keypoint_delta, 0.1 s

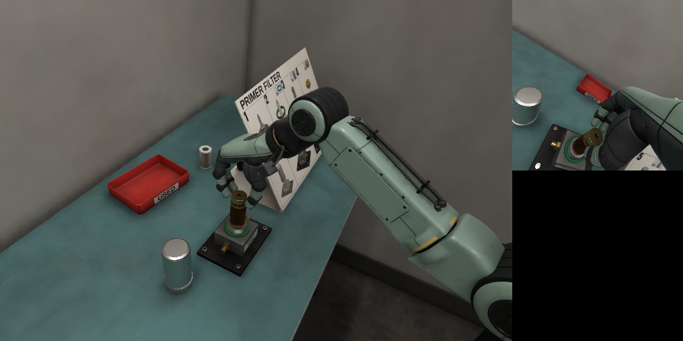R 9 488 524, 0 100 0, -76 0 65, 36, tips 19 28 149, 31 83 150, 8 83 150, -13 48 79. Camera 636, 5 63 78, 100 -9 0

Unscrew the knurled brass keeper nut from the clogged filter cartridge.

R500500500486500494511500505t500500500i500500500m500500500r500501499
